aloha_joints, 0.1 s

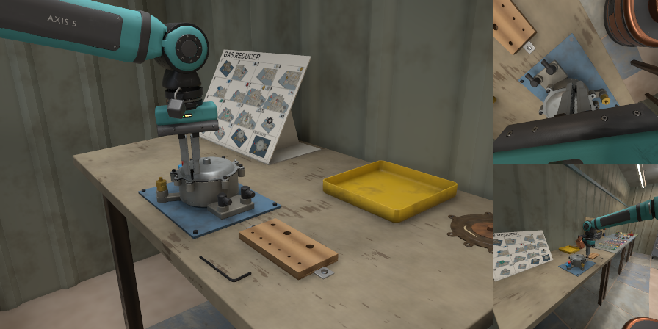R joints 14 1 105 -1 74 -72, 629 -141 105, 0 -1 -100, -86 52 0, 7. Base. Camera 194 -791 383, 62 70 -34, 74 -67 -5
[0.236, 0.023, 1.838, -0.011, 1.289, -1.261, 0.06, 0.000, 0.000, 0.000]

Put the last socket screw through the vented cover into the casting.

[0.219, 0.022, 1.847, 0.000, 1.286, -1.304, 0.04, 0.000, 0.000, 0.000]
